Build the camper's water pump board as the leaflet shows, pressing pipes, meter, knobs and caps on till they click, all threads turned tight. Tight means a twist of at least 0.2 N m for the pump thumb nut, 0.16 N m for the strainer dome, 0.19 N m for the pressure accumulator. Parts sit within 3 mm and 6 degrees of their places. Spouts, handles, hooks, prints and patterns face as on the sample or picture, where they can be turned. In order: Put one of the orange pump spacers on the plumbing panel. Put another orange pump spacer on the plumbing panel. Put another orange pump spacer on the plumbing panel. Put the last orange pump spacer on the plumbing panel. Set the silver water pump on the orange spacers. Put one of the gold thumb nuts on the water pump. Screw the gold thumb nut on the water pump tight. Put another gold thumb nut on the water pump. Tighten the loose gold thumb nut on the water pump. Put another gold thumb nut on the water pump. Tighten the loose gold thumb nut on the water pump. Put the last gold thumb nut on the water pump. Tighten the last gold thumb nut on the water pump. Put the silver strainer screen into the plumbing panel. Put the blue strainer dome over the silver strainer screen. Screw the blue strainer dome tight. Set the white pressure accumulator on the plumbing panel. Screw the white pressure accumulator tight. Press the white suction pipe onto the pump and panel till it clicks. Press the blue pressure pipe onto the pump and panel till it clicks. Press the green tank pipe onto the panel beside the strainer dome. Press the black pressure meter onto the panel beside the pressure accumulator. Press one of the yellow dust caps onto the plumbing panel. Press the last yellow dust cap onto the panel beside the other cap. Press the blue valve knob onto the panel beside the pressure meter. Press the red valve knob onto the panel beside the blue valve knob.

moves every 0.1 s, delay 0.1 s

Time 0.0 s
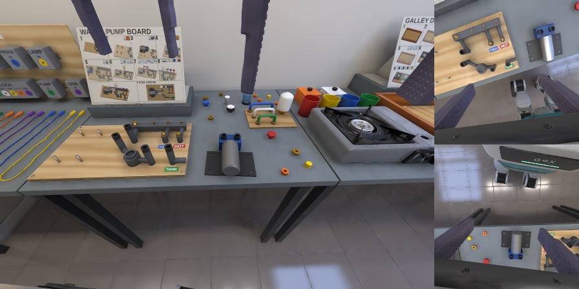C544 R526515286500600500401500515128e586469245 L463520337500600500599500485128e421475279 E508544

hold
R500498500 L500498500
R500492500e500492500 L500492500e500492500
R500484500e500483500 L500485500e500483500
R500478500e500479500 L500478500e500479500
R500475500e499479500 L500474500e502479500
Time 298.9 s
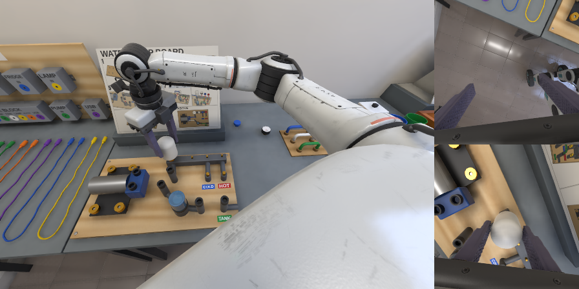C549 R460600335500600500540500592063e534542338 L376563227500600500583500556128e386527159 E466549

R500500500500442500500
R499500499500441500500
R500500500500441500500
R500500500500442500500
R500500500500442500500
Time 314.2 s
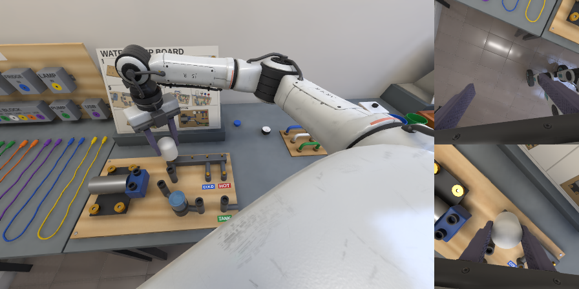C549 R460600335500600501584500554054e534543337 L376563227500600500583500556128e386527159 E466549

R501500500499557500500
R501500500499557500500
R501500500500557500500
R501500500500551500500
R501500500500541500500
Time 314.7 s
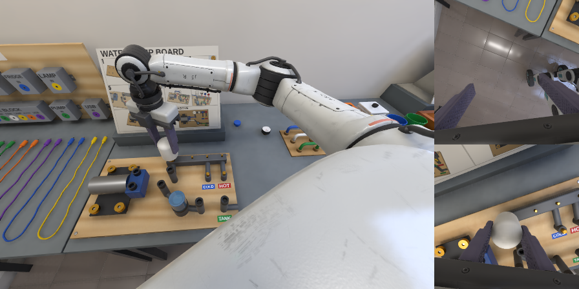C549 R460601335500600500588500452054e534545337 L376563227500600500583500556128e386527159 E466549

R501500500500524500500
R501500500500511500500
hold
hold
R501500501500503500510
R501500501500503500509
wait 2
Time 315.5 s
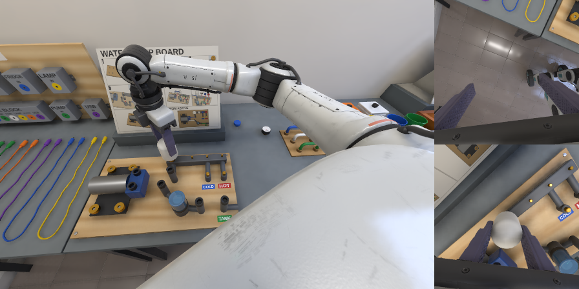C549 R460601335500600500571500430053e534545337 L376563227500600500583500556128e386527159 E466549

hold
hold
R500498499
R500487499
R501475500500499500500
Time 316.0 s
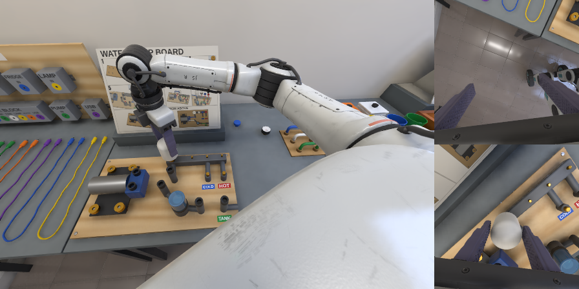C549 R460600335500600500569500428062e534545337 L376563227500600500583500556128e386527159 E466549

R508467502500496500500e507471504
R518467505500491500494e518465506 Le500500500
R535477509500482500500e535481507
R550491511499473500500e547495506
R559500514499469499494
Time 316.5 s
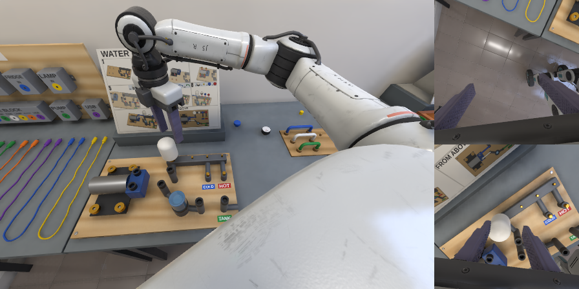C549 R469586338500600501580501440056e543534340 L376563227500600500583500556128e386528159 E466549

R563503515500468499500
R563504514500467500494
R563506514500466500500
R563507515500467499494
R563508515500467499500
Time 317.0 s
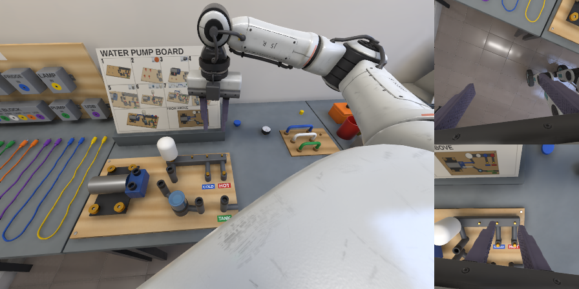C549 R503586345499600500600501498044e576536337 L376562227500600500583500556128e386527159 E466549

R562509515500467499494
R562510514500467499500
R562511514500467499500
R562512515500467499500
R562513515500467499500
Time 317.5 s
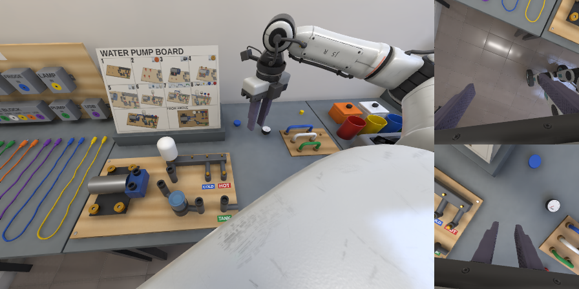C549 R538592353499600500582500557032e605536321 L376562227500600500583500556128e386527159 E466549

R562514514500467500500
R561515514500467500497
R561516514500467499500
R561517514500467499500
R558517514501468500500
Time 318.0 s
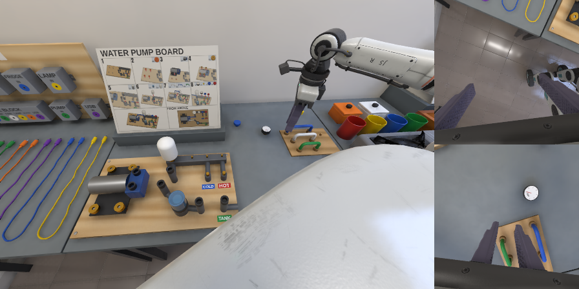C549 R572600361500600499533501594032e620533304 L376562227500600500583500556128e386527159 E466549

R546514511501475500500e507499489
R532509507500483499500e503501494
R515504504501490499500e501501499
R504502502
hold
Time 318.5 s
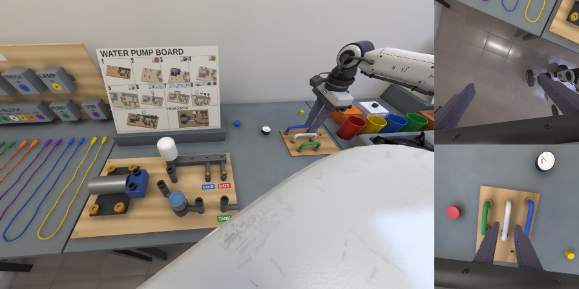C549 R594607366500600500493500600029e623532298 L376563227500600500583500556128e386527159 E466549

hold
hold
hold
R500509499
R500518498
R500521499
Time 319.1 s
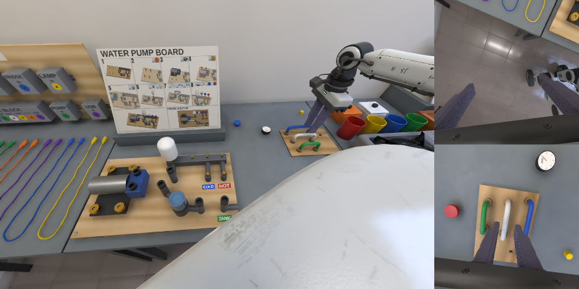C549 R594608366500600500493500600029e623532298 L376563227500600500583500556128e386527159 E466549

R500520499
R500512499
hold
R500500500
R500500500499500500471
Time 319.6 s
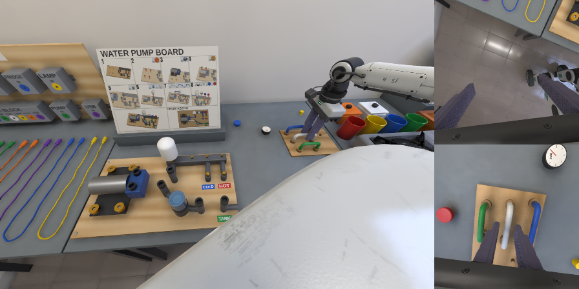C549 R594616366500600500493500600029e623532298 L376563227500600500583500556128e386527159 E466549

hold
R500500500500500500500
hold
R500500500
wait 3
R499487500
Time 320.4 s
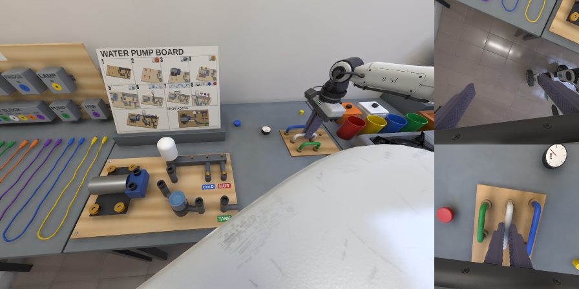C549 R594616366500600500493500600010e623532299 L376563227500600500583500556128e386527159 E466549

R496475498
R484470493
R469470487
R457472482
R448476478
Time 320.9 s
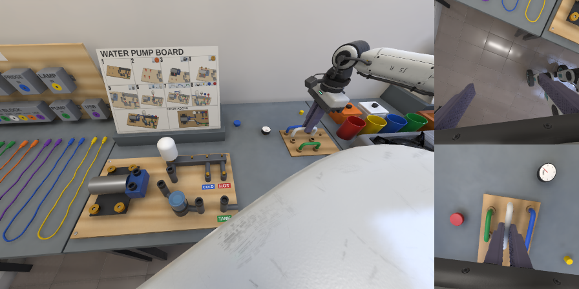C549 R587604363500600500493500600010e623532297 L376563227500600500583500556128e386527159 E466549

R443482476
R442487476
R442489476
R441490476499500501500
R441492475
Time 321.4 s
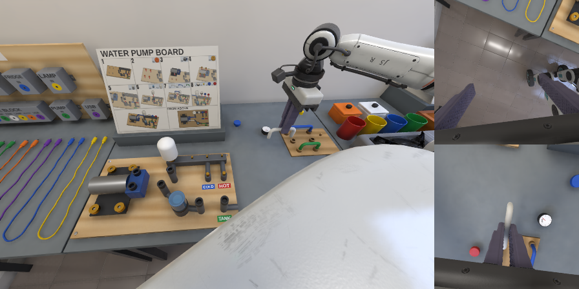C549 R556594350501600500493500600010e617534308 L376563227500600500583500556128e386527159 E466549

R441493475e466505537
R441493475e458502538
R441493475499500501500e452500536
R441494475
R441495475
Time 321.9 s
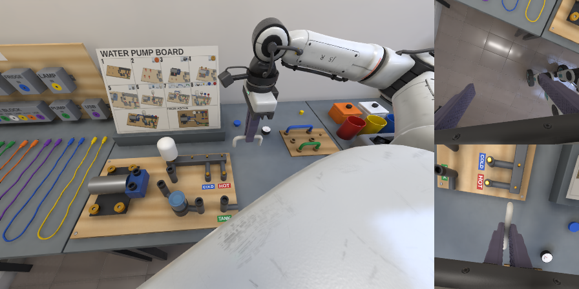C549 R523590336501600499492501600010e596536328 L376563227500600500583500556128e386527159 E466549

R441496475499500501500
R441497475
R441498475
R441499475
R440502475
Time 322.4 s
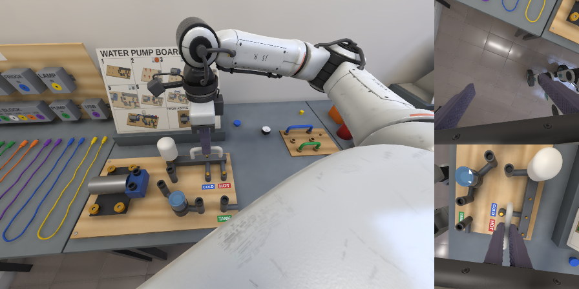C549 R490588322501600498492502600010e561537340 L376563227500600500583500556128e386527159 E466549

R440505475499500501500
R441506476
R444507477500500501500
R455508482
R469507487
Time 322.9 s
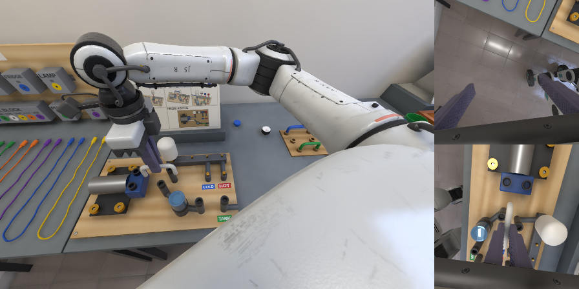C549 R458590308502600497493503600010e526537335 L376563227500600500583500556128e386527159 E466549

R485504494
R496502499
hold
hold
R500506501
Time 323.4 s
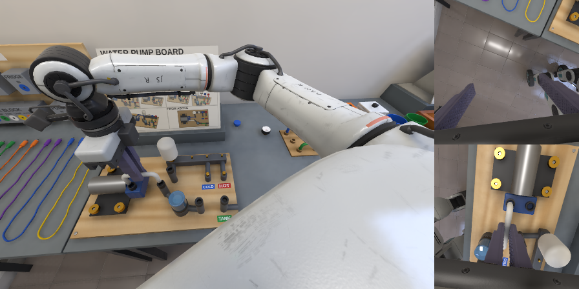C549 R449592305500600497493503600010e519537332 L376563227500600500583500556128e386527159 E466549

R500512501501500500500
R500514501
R500513500
R500512500
R500510500
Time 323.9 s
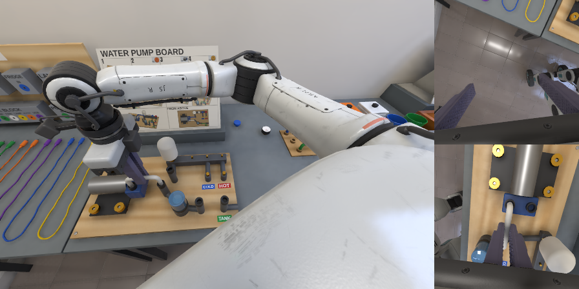C549 R449598305500600498493502600010e519540332 L376563227500600500583500556128e386527159 E466549

R501511500
R501515500
R501518500
R501521500
R501522500
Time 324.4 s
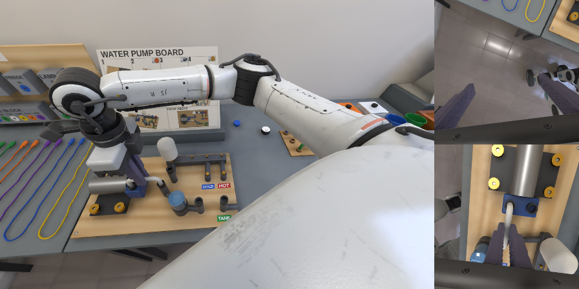C549 R449599305499600499493501600010e519541333 L375563227500600500583500556128e385527160 E466549

hold
hold
hold
R501514500
R501509501
R501504501
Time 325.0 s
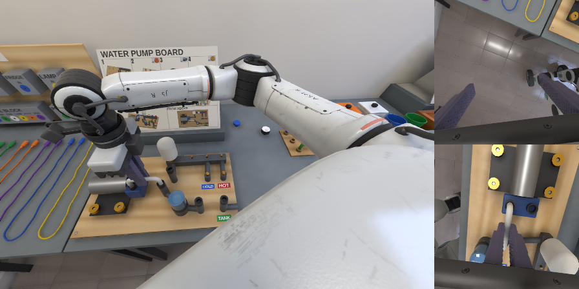C549 R449599305499600499493501600010e519541333 L376563227500600500583500556128e385527160 E466549

R501499500
R500498500
hold
hold
hold
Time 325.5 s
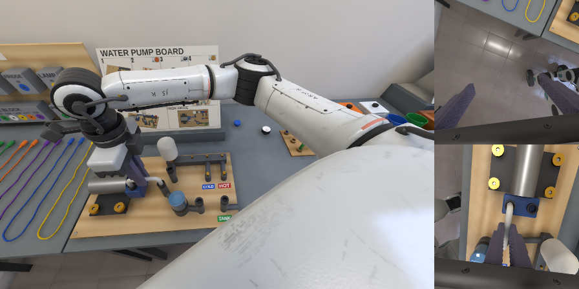C549 R449599305499600498493502600010e520541332 L376562227500600500583500556128e386527159 E466549

R501498501500500499514
hold
hold
hold
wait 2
R500499500
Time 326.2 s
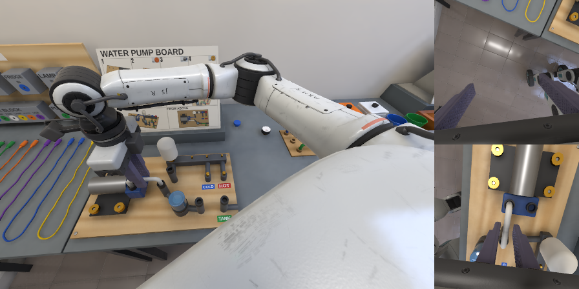C549 R449599305500600498493502600024e519540332 L376563227500600500583500556128e386527159 E466549

R502489501
R507480503500500500506
R520481510
R535487518
R547492525
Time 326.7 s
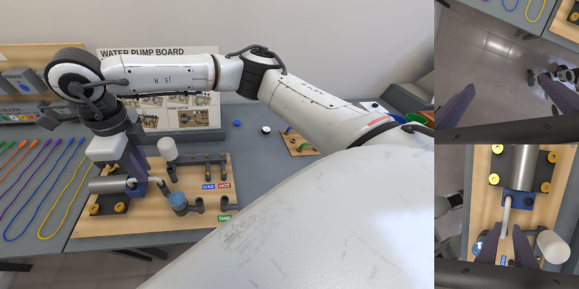C549 R454592307500600499493501600030e523537334 L376563227500600500583500556128e386527159 E466549

R554497528
R557500529
R558501529e562499504
R558502530
R558504530
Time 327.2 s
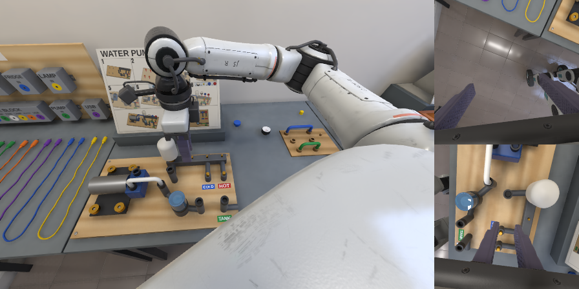C549 R483591322499600498493502600030e555538340 L376563227500600500583500556128e386528159 E466549

R558505530
R558505530501500499500
R558505529
R557506529
R557507530
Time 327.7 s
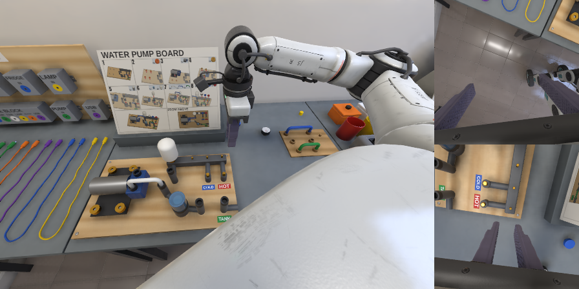C549 R515594339499600499493501600030e589539332 L376564227500600500583500556128e386528159 E466549

R557507530
R557508530
R557509529
R556510529
R557511529
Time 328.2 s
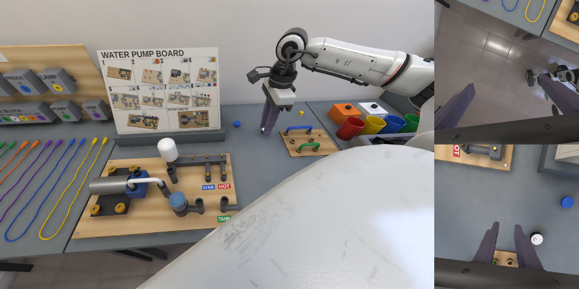C549 R547598356500600499493501600030e611536316 L376564227500600500583500556128e386528159 E466549

R557511530e513500483
R556512530e509501488
R555513529e506500492
R553512528e503499496
R543511522501500499500e500501500
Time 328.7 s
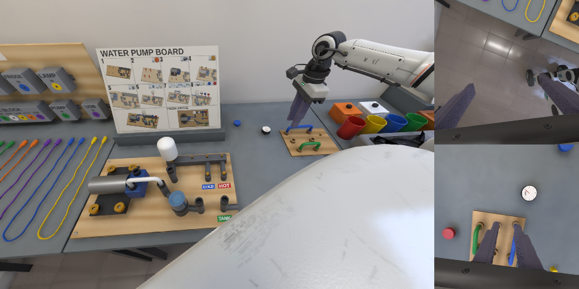C549 R579603372499600499493501600030e617534308 L376563227500600500583500556128e386527159 E466549

R529508516
R514504508
hold
hold
hold
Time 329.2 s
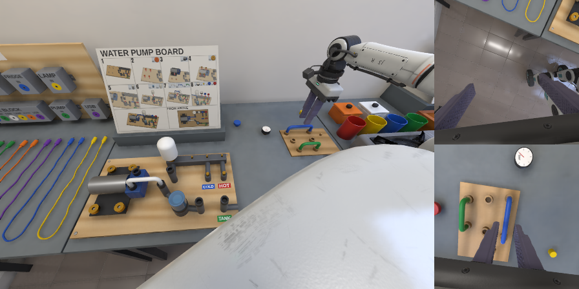C549 R593607379500600499493501600030e617535308 L376563227500600500583500556128e386527159 E466549

hold
R500509500
R500518500
R500522499
R500520499
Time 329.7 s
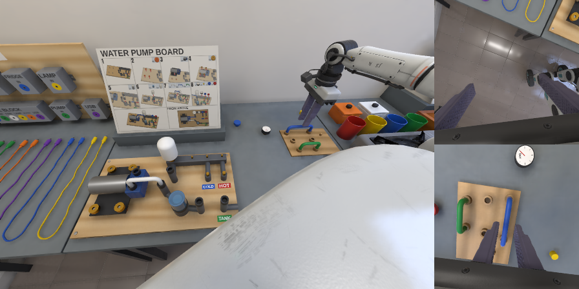C549 R593611379500600500493500600030e617535309 L376563227500600500583500556128e386527159 E466549

R500512499
hold
hold
R500500500501500500470
hold
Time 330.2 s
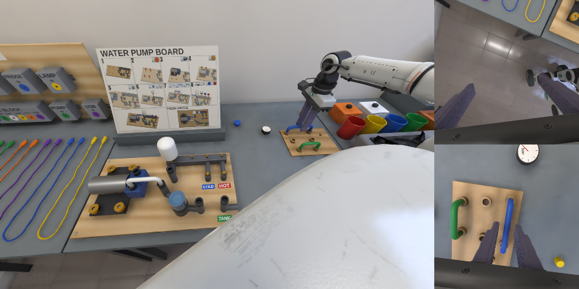C549 R593616379500600499493501600030e616535309 L376563227500600500583500556128e386527159 E466549

R500500500
hold
hold
hold
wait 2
R499487500
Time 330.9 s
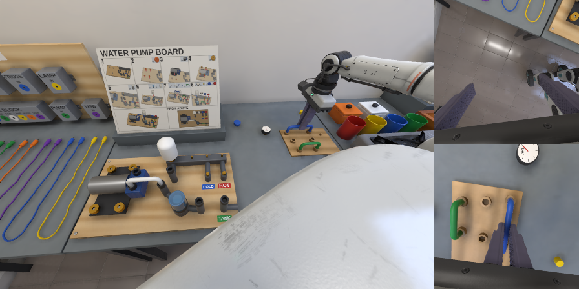C549 R593616379500600500493500600010e617535308 L376563227500600500583500556128e386527159 E466549

R496476498
R486474490
R475477481
R462481473
R452484468
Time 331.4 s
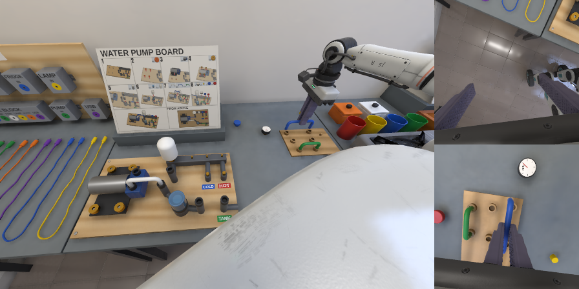C549 R587606374501600501493499600010e618534306 L376563227500600500583500556128e386527159 E466549

R448486467499500501500
R446487467
R445488468
R444488469
R444489470e478505526 Le501500500
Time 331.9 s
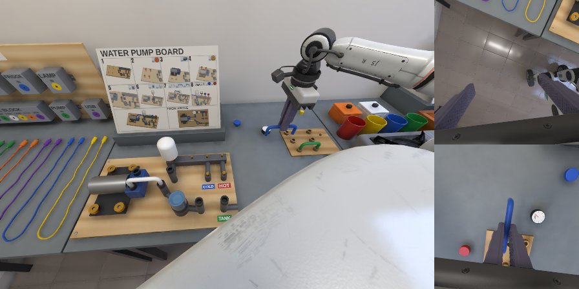C549 R558598356500600501493499600010e616534309 L376563227500600500583500556128e385527159 E466549

R443490471e472504531
R442491473e465503534
R443492473e458502534
R442492475
R441493476
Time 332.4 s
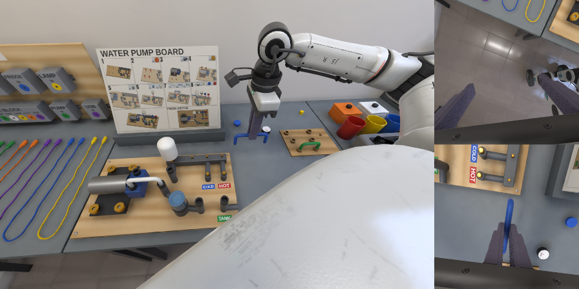C549 R527592341501600500493500600010e599537326 L376563227500600500583500556128e386527159 E466549

R440493477
R440494478
R439496479e437496515 Le500501500
R439497481
R439499482
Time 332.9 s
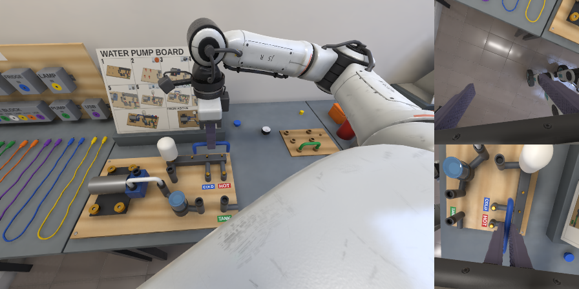C549 R493589328501600500493500600010e565537339 L376563227500600500583500556128e385527159 E466549

R438502483
R438505485
R441507487
R452508490
R467508494
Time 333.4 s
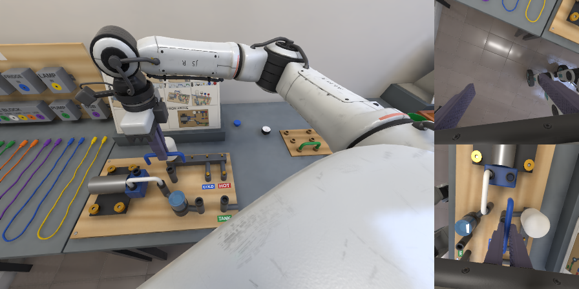C549 R460590319501600500493500600010e531536337 L376563227500600500583500556128e386527159 E466549

R484505498
hold
R500500501
hold
R500501500
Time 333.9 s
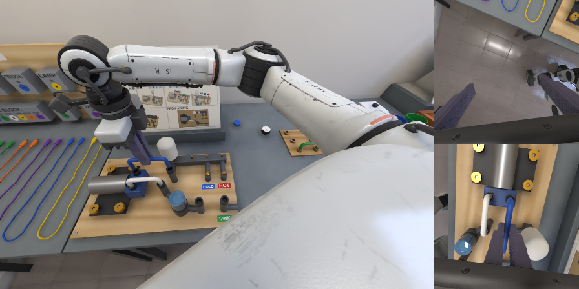C549 R451592317500600500493500600010e523536334 L376563227500600500583500556128e385527159 E466549

R500506500
R500512500501500499500
R500514500
R500513500
R500511500
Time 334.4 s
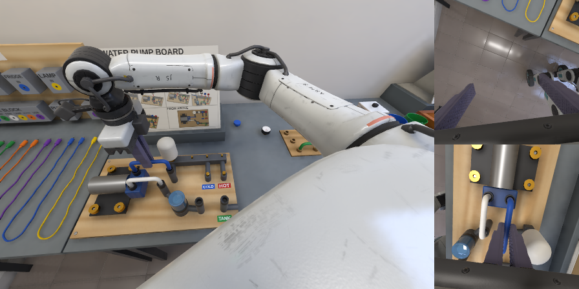C549 R451596317501600501493499600010e523538334 L376563227500600500583500556128e385527159 E466549

R500510500
R500510500
R500514501
R500518501
R500521501
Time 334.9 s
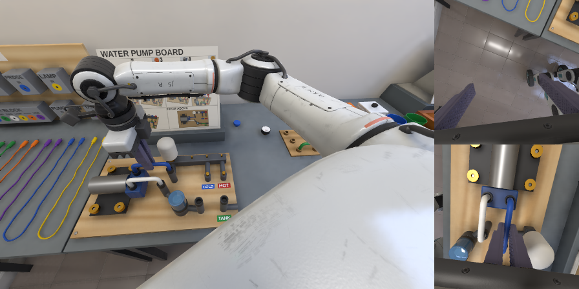C549 R450599317500600501493499600010e523540334 L376563227500600500583500556128e385528160 E466549

R500522501
R500521501
hold
hold
R500515501
R500509501
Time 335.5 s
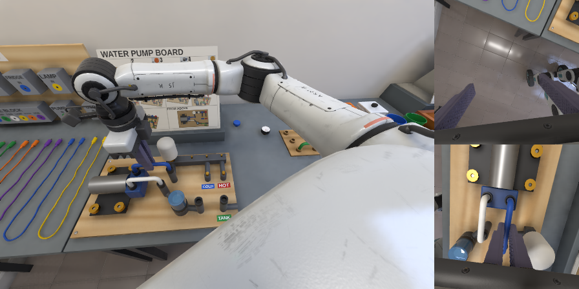C549 R450599318500600502493498600010e523540335 L375563227500600500583500556128e385528160 E466549

R500504501
R500499501
R500498501
hold
hold
hold
